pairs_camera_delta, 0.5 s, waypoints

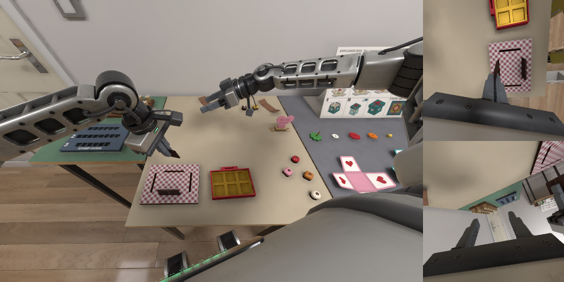R -18 -134 513, -85 25 46, -19 67 -71, 64. L -132 31 423, 18 57 80, -30 81 -51, 2. Base. Head -20 50. Camera 1266, 0 -64 -77

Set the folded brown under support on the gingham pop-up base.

R: position x=+17 y=-61 z=+126 rotation rx=-7.8 ry=+35.2 rz=+11.5 grip=-4 | L: position x=-2 y=+45 z=+41 rotation rx=-5.8 ry=-20.8 rz=-7.4 grip=-2 | base forward=+0 left=+0 turn_left=+0.0 | head pan=+0.2 tilt=+0.0
